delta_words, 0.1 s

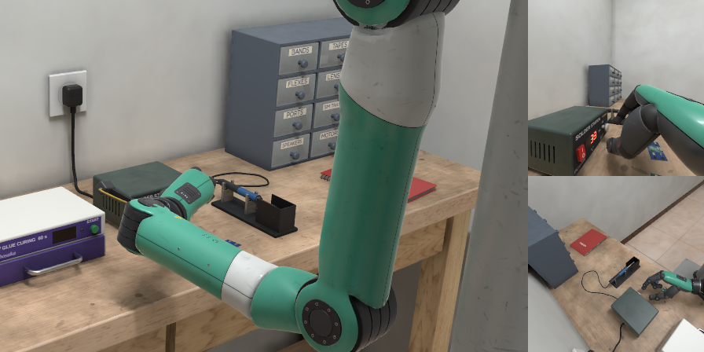R -101 633 1456, -12 66 75, 65 -52 56, 18, tips 22 31 153, 23 85 155, 9 54 93. Camera 685, 3 36 93, 100 -7 0

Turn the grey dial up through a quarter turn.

R right 9 down 8 away 14 tipaway 5 ccw 2 tipright 6 close 1t500500500i500500500m500501500
